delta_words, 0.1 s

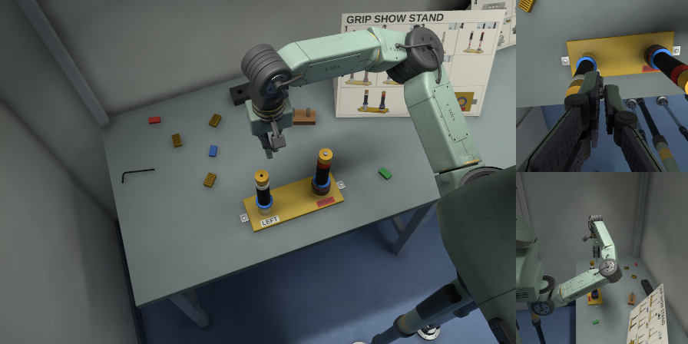R -21 820 509, 0 100 0, 97 0 23, 4. Base. Camera 1893, -5 88 48, 100 6 0

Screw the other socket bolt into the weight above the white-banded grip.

R left 1 up 7 near 18 tipnear 1 ccw 5 close 4 B500500500
